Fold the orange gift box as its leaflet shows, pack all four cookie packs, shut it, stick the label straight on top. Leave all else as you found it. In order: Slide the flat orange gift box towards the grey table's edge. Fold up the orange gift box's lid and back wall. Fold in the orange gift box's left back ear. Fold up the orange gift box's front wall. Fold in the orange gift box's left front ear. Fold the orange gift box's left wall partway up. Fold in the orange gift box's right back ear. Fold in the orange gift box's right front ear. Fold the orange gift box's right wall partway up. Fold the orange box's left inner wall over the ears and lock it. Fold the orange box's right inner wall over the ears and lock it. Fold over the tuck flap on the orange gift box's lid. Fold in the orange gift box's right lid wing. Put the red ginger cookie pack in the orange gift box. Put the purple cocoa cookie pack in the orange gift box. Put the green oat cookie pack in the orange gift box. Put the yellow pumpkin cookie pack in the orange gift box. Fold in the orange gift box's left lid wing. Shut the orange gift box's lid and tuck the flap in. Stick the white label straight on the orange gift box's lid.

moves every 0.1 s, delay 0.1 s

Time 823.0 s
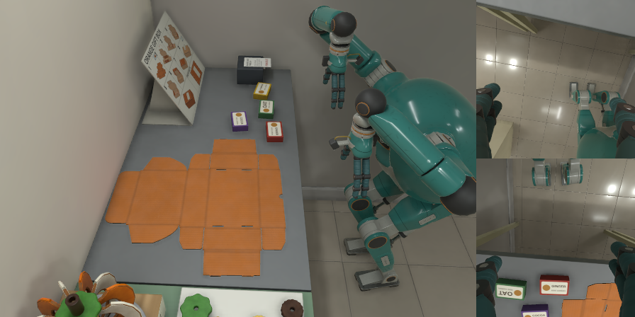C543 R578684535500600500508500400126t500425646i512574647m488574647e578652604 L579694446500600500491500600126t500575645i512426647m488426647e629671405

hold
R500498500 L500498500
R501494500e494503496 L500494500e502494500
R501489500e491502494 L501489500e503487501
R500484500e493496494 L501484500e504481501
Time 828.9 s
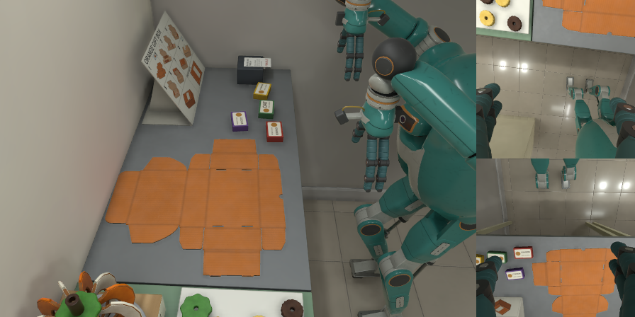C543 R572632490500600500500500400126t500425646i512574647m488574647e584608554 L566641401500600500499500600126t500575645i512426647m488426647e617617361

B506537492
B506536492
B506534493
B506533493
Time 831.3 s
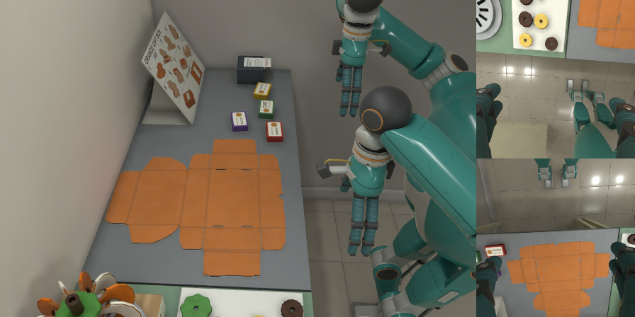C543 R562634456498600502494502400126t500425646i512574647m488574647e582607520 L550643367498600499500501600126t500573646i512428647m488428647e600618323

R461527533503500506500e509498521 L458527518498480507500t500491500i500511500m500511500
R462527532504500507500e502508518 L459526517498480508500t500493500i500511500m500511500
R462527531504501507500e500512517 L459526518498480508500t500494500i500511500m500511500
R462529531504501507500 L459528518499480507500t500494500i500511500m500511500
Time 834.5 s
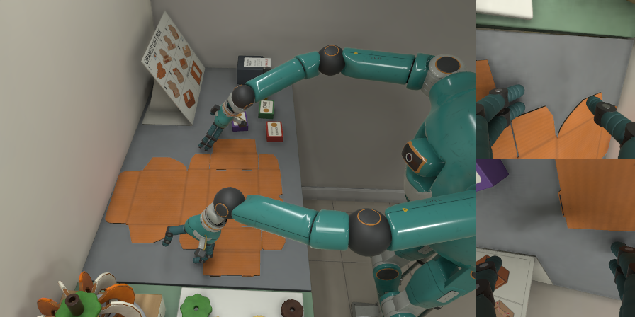C543 R476719530451580535481529406126t500425646i512574647m488574647e573653531 L463718400447585505416447509074t500546646i512455646m488455646e563659370

hold
R500501500
L500501500
R501502500 L500502500
R502502499 L501502501
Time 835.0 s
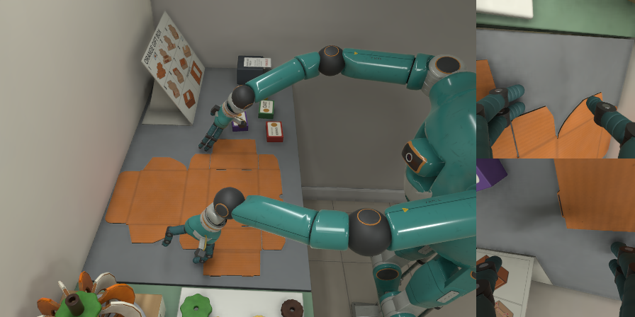C543 R476719530451580535481529406126t500425646i512574647m488574647e573653531 L463719400447585505416447509074t500546646i512455646m488455646e563659370

R503502497 L503502502
R505502495 L505502504
R507502494 L506502504
R509502492500501499500i500502499 L507502502500500499500i500498500
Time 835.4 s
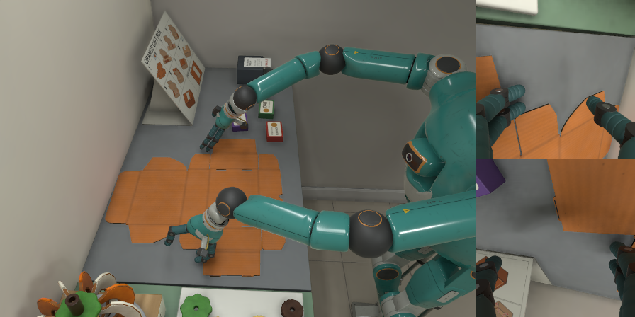C543 R477719528450580534481528406126t500425646i512573647m488574647e573653532 L465719401447585505416447509073t500546646i512456646m488456646e563659369

R510502491 L507502499
R511501489501500498500 L508502493500501499500m500497501
R512501489501500498500i500503499 L509502489500501498500i500496501
R513501488501501498500 L509502487500501498500
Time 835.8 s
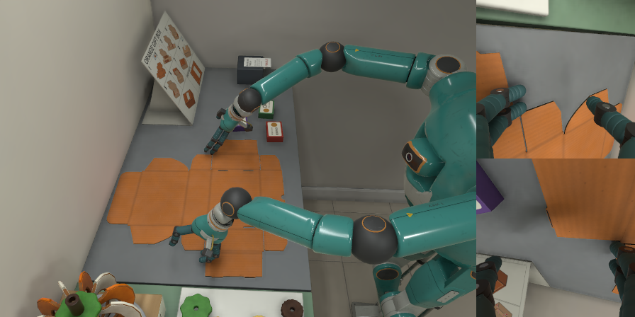C543 R481719524452580535480528406126t500425646i512573647m488574647e574652534 L468719400448585506415448510072t500546646i512457646m488457647e564658365

R513501489501501497500 L510502489500501498500i500495501m500495500
R514501491501500496500i500503499 L513503490500501497500
R516501493500500494500i500503499 L515503493500501497500i500494500m500495500
R518501495500500493500i500503499 L517503496499500496500m500495500
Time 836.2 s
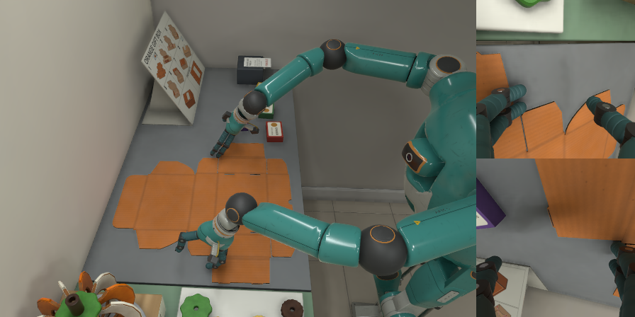C543 R487719520455582535480529407126t500425646i512574647m488574647e575650535 L473720396451587506414451511072t500546646i512457647m488456647e566657358

R519501498501500492500 L518503498499500496500i500493500m500494500
R519501499501500491500 L519502499500501496500
R519502499500500491500 L520503499500501495500i500493500
R519502499500500491500 L520503499499500495500
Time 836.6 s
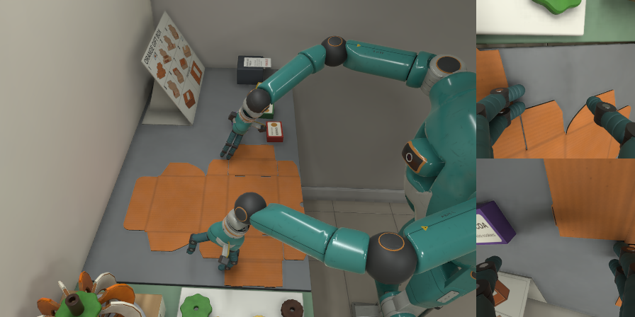C543 R495719519465587535483531406126t500425646i512576646m488574647e576648537 L480720395456590506411455512074t500546646i512455647m488455647e568656353

R520502500501500491500i500499500 L520503499499500496500m500495499
R520502500501500491500 L519503499500500496500i500494499
R520502500500500490500i500498501 L519503499500500496500
R519502499500500490500i500497501 L519503499499501496500
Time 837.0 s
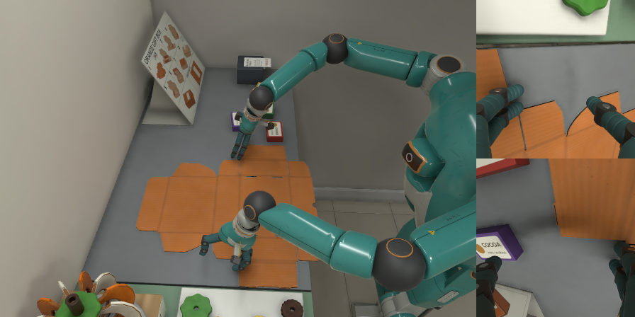C543 R503719519476591534486532406126t500425646i512576645m488574647e577647539 L489720395461592505409461512076t500546646i512454647m488453646e569654348

R519502500501500491500 L520502499499501495500m500498500
R520502500501500491500i500497501 L520502499500500495500
R520502500501500491500 L519502499500500496500i500498500m500499500
R520502500501500491500i500497501 L519502499500500496500m500500501
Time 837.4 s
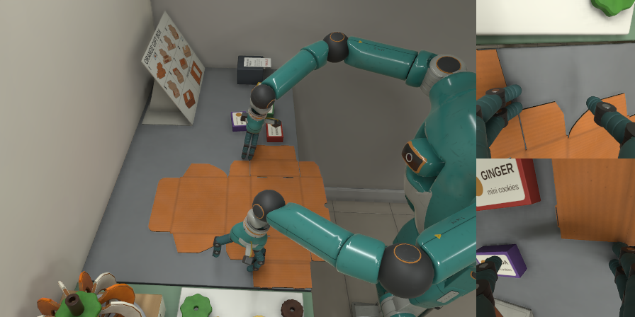C543 R512719518488593534489533406126t500425645i512575646m488574647e577647540 L497721395467594504407467513077t500546646i512452646m488452646e571653345

R520502500501500491500 L519502499499500496500i500499501m500501500
R519502500501500491500i500498502 L519502500499501496500i500500501
R518502500500500492500 L517502499500501496500
R512502500500500495500 L511502499i500500501m500500501
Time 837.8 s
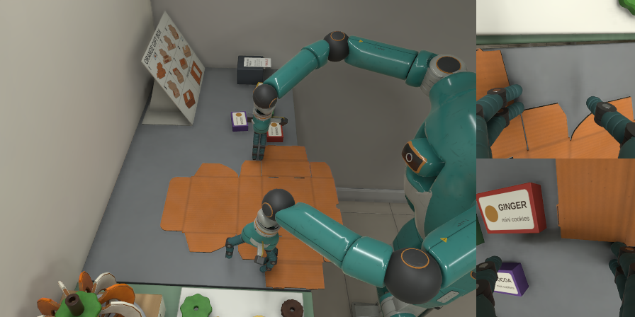C543 R520719518499594534493534406126t500425645i512574647m488574647e578647541 L506721394473596504405473514076t500546646i512453647m488454646e573652341

L504501500500500499500
Ri500498500 Li500499500
Lm500499500
hold
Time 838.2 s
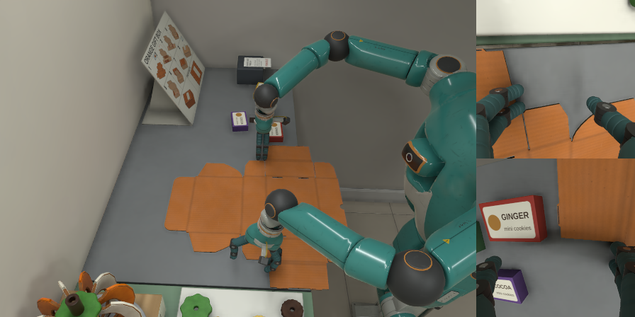C543 R522720518501594533494533406126t500425645i512574647m488574647e578647542 L508722394475597504404474514075t500546646i512454647m488455647e574652340

R498502501i500499500 L497501501 B498500500
R495502501501499499500 L494501501 B495500500
R492502501 L491501501i500501500 B492500499
R490501501 L489501501 B490501499
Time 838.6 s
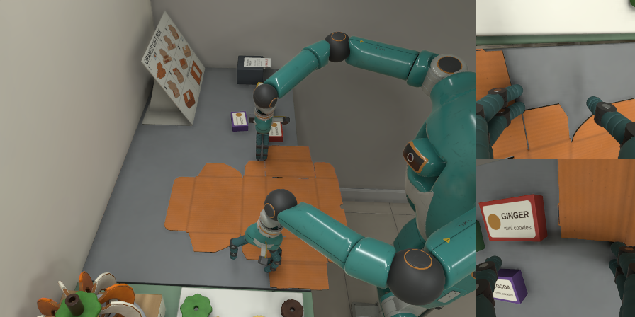C543 R522720518502594533495533406126t500425646i512574647m488574647e579647541 L507722394475597504404475514075t500546646i512453647m488455647e574652341

R488501501 L487501501 B488501499
R486501501 L485500501 B486501499
R486501500 L485500501m500498499 B486501499
R487501501 L486500501i500502500 B487501500
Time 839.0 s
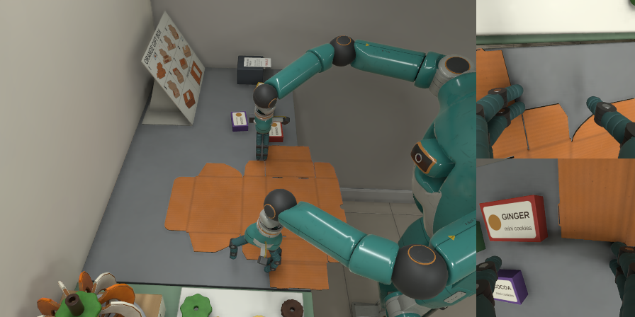C543 R522720518502594533494533406126t500425646i512574647m488574646e582648537 L507722394475597504404475515075t500546646i512454647m488455647e577653344

R488502501 L488501501500499501500 B488501500
R490502500 L490501500i500501500m500500501 B490500499
R493502500 L493501501m500500501 B494500499
R496502501 L496501501m500500501 B497500500
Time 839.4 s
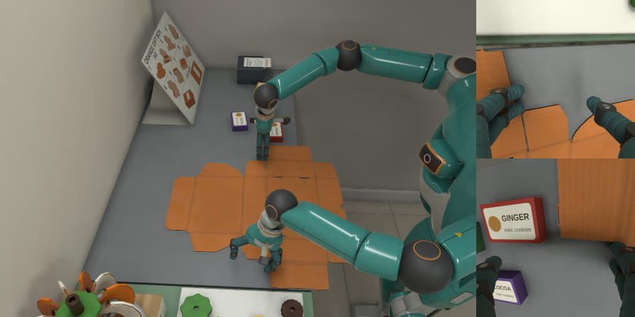C543 R522720518502594533494533406126t500425646i512573647m488574647e585650532 L508722394474597504404474514075t500546646i512455647m488454646e580654347

Ri500499500
Ri500499500
Ri500501500
Ri500501500
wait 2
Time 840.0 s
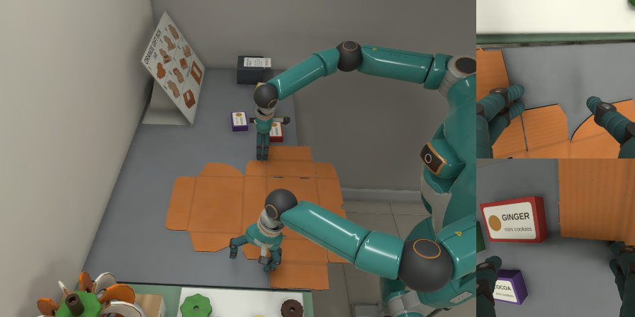C543 R522720518502594533495533406126t500425646i512573647m488574647e586650531 L507722394474597504404474514075t500546646i512455647m488455647e581654348

R502488500499500500500 L495489491503496498500
R506478496498499500500 L492480482507490496500
R517484481496500501500 L495485483512483493500
R531501464495500500500 L500501489515478490500
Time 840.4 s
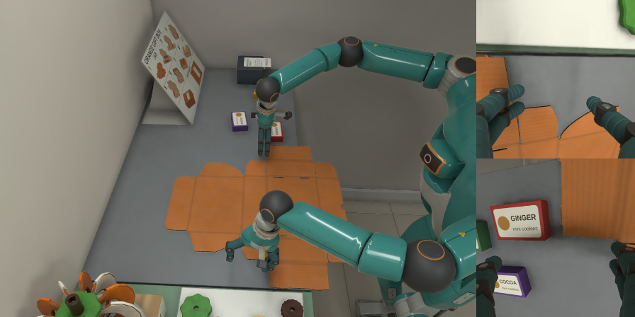C543 R524714516501595531495531405126t500425646i512574647m488574647e587647534 L505716390478597508403478502075t500546646i512455647m488454647e581652346

R537508458494500500500 L502508494517476489500
R536507456493500500500e503500506 L503506497518476490500
R537506455493500500500e501500502 L503504499518475489500
R537506455493500499500e499502499 L503503502518475489500
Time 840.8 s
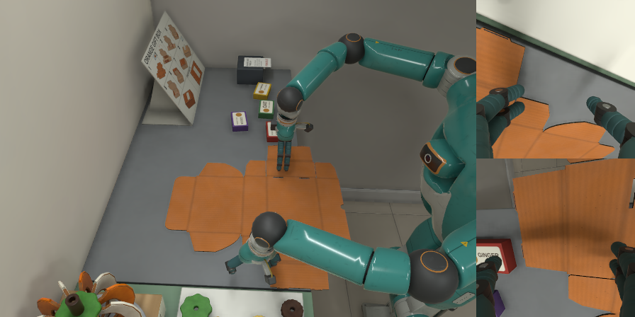C543 R539717498501598522495522403126t500425646i512574647m488574647e589647538 L507719388487595527407497464075t500546646i512455647m488454647e583656344

R537506456492500499500 L503502506518475489500
R536505455492500500500 L501499506518475489500
R537504454493500500500 L499495508518475489500
R537504455493501499500 L498494508517476489500
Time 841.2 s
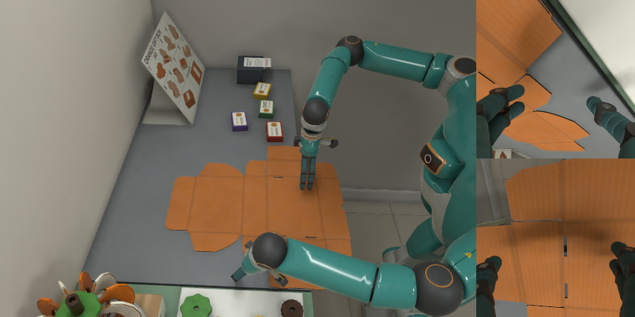C543 R555719478500599512495512401126t500425646i512574647m488574647e588648537 L508718391488587547428525435075t500546646i512455647m488454647e585661340

R537503454493500499500 L496492509518475489500
R534503457493500500500 L493490509518475489500
R526507467494500500500e495506485 L491490508518476489500
R516511479 L489491507519477489500
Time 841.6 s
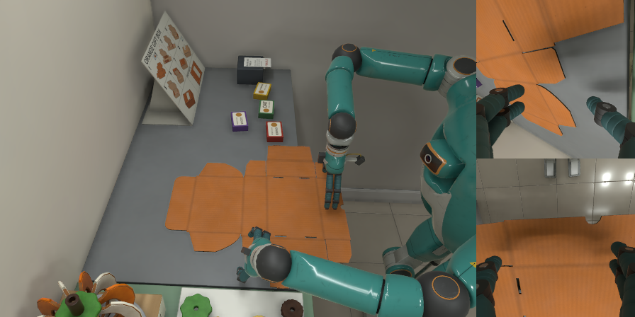C543 R570720458500600502495502400126t500425646i512574647m488574647e585652530 L505714395480575563462553424075t500546646i512455647m488454647e588664337

R507514491 L488493505521478488500
R502518498 L488498503522480487500
R499518500499500500500 L487501501523482487500
R499516500 L488504499523484488500
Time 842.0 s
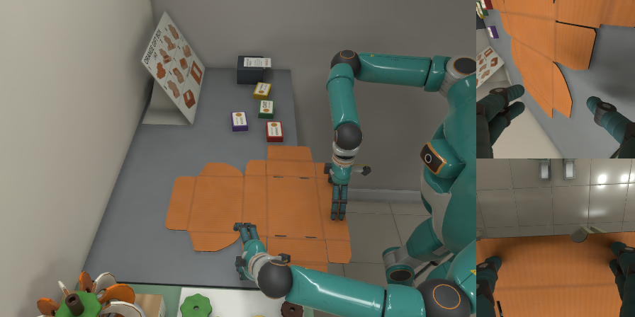C543 R573727454500600500495500400126t500425645i512574647m488574647e584655527 L500711397470558576497579439075t500546646i512455647m488454647e589669336

R499510501 L492505498518487490500
R500504500 L494504500513491494500
R500501500 L493502513512496499500
L491501528512499503500
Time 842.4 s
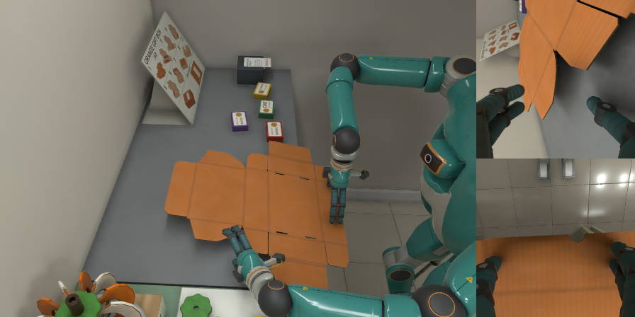C543 R573730454500600499495499400126t500425645i512574647m488574646e584658527 L496713398463541583516591462075t500546646i512455647m488454647e591676338

L490501538512501505500
L490500543511502505500
L492499547508503504500
R500499500 L494498545505503503500
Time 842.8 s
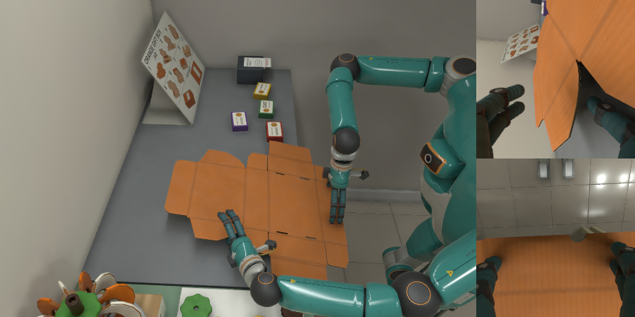C543 R573730455500600499495499400126t500425645i512574647m488574646e584658527 L492712415463524590510597478075t500546646i512455647m488454647e587684349

R500495500 L496499528
R500489500 L499500510
R499481500m500499500 L500500500500500500500
R496477500500500501500
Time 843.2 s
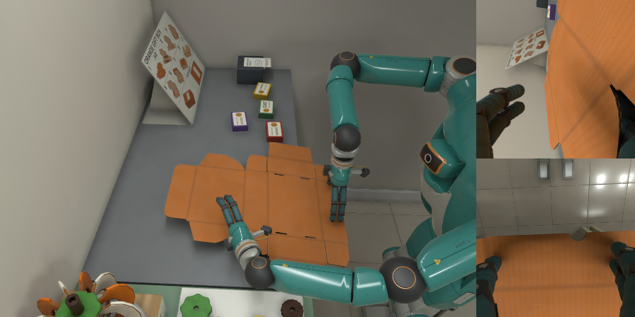C543 R573727455500600499495499400126t500425645i512574647m488574646e584657527 L491712425464521591507598481075t500547646i512455647m488454647e584685359

R481480502500500508500 L500500500
R465486504500500515500m500501500
R453492505499501520500
R448495505499501524500e501493503
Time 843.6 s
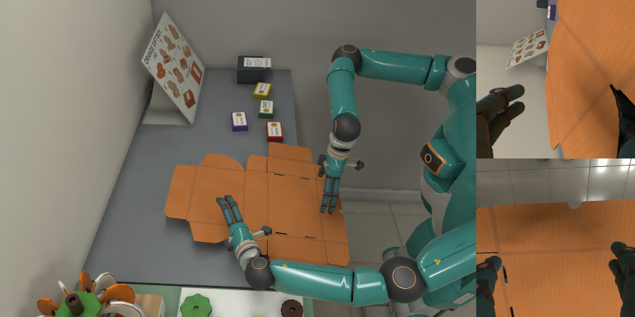C543 R562719456485599499495498400126t500425645i512574647m488574646e585651528 L491712425465521591507598481075t500547646i512455647m488454647e584685359

R450498505499501523500
R455501504499500521500
R472509502500500513500
R490516500500500505500
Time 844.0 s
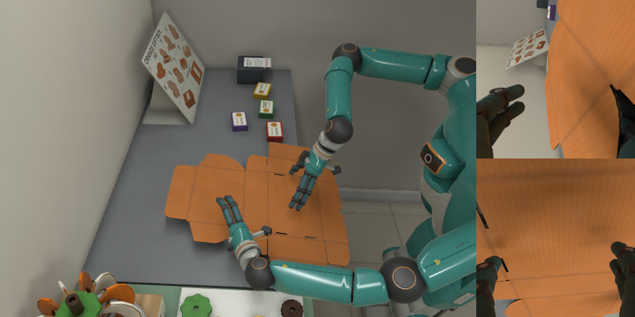C543 R541719458455589498495496400126t500425645i512574647m488575646e585651529 L491712425465521591507598481075t500547646i512455647m488454647e584685359

R498520500
R500519500 Lt500500499
R501514501
hold
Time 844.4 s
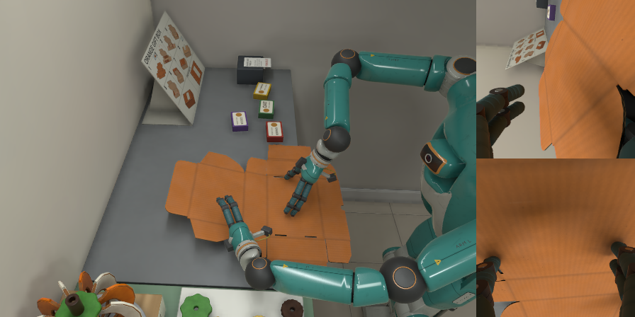C543 R539725457453588499495496400126t500423645i512574647m488575647e585655528 L491712425465521591507598481077t500548645i512455647m488454647e584685359

Rt500502501 Lt500497500
hold
L500495500499501501500
R501510502t500503501 L505480501496504506500t500496501
R501512502 L512466503492507513500
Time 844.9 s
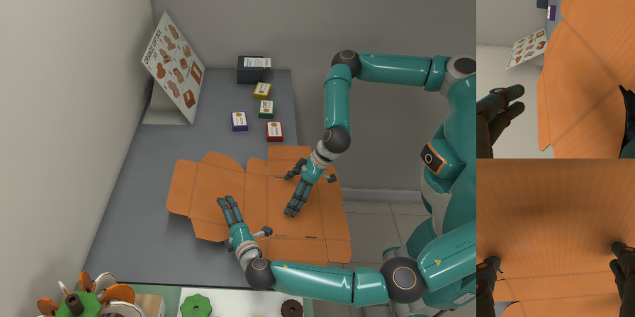C543 R539725457453588499495497400126t500424645i512574647m488575647e585655528 L491712425465520591507598481077t500548645i512455647m488454647e584685359

L520464503488512521500
L527473504486517527500t500495501
Rt500504502 L530478503485519531500
Rt500505502 L532482502485520532500
